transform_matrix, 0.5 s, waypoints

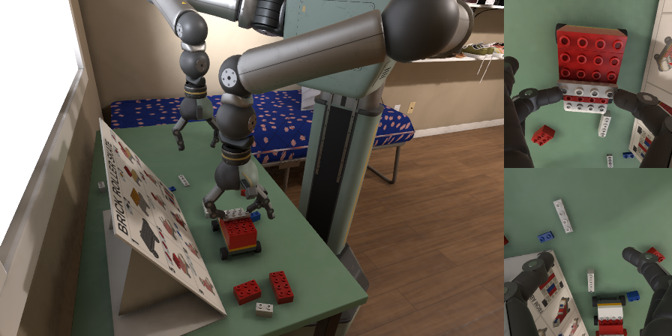R 384 -252 136, 1 -1 -100, -83 55 -1, 75, tips 0 -48 145, 23 103 129, 0 45 146, -23 99 132. L 510 10 89, -2 1 -100, 83 -55 -3, 51, tips 0 35 131, 23 -78 145, 0 -33 131, -23 -78 145. Base. Camera 928 355 530, -70 -51 -50, -62 79 5
right matrix: -0.552 -0.834 0.008 0.384 -0.834 0.552 -0.006 -0.252 0.000 -0.010 -1.000 0.136; gripper: 0.075; thumb: 0.000 -0.048 0.145; index: 0.023 0.103 0.129; middle: 0.000 0.045 0.146; ring: -0.023 0.099 0.132
left matrix: 0.554 0.832 -0.025 0.510 0.833 -0.554 0.010 0.010 -0.005 -0.026 -1.000 0.089; gripper: 0.051; thumb: 0.000 0.035 0.131; index: 0.023 -0.078 0.145; middle: 0.000 -0.033 0.131; ring: -0.023 -0.078 0.145
base: 0.000 0.000 0.000

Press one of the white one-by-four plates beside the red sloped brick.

right matrix: -0.552 -0.834 0.008 0.384 -0.834 0.552 -0.006 -0.252 0.001 -0.010 -1.000 0.136; gripper: 0.076; middle: 0.000 0.046 0.146; ring: -0.023 0.102 0.129
left matrix: 0.554 0.832 -0.025 0.510 0.833 -0.554 0.010 0.011 -0.006 -0.026 -1.000 0.077; gripper: 0.036; thumb: 0.000 0.021 0.126; middle: 0.000 -0.012 0.124
